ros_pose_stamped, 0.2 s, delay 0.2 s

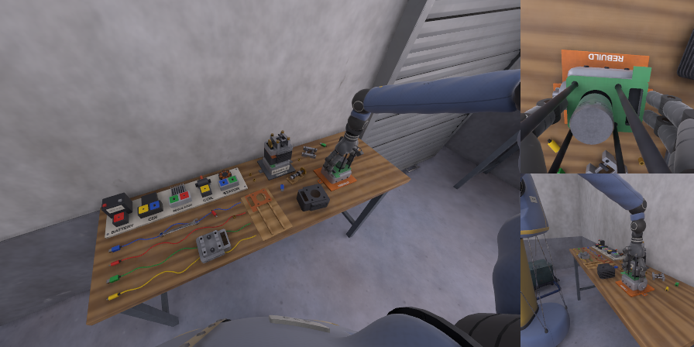R 818 -460 86, -2 2 -100, -36 93 3, 111, tips 0 -69 177, 15 65 178, -15 64 178. Base. Head -4 47. Camera 137 -13 809, 67 -4 -74, -6 -100 0
pose: {position: {x: 0.8182, y: -0.4597, z: 0.0856}, orientation: {x: 0.182, y: -0.983, z: -0.013, w: 0.008}}
gripper: {position: 0.1106}
thumb: {thumb_x: 0.0000, thumb_y: -0.0686, thumb_z: 0.1767}
index: {index_x: 0.0152, index_y: 0.0646, index_z: 0.1779}
middle: {middle_x: -0.0152, middle_y: 0.0643, middle_z: 0.1778}
base: {forward: 0.0000, left: 0.0000, turn_left: 0.000}
head: {pan: -0.063, tilt: 0.829}

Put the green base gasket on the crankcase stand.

pose: {position: {x: 0.8184, y: -0.4596, z: 0.0882}, orientation: {x: 0.182, y: -0.983, z: -0.014, w: 0.008}}
gripper: {position: 0.1196}
thumb: {thumb_x: 0.0000, thumb_y: -0.0739, thumb_z: 0.1768}
index: {index_x: 0.0152, index_y: 0.0706, index_z: 0.1779}
middle: {middle_x: -0.0152, middle_y: 0.0693, middle_z: 0.1778}
base: {forward: 0.0001, left: 0.0002, turn_left: 0.000}
head: {pan: -0.060, tilt: 0.828}
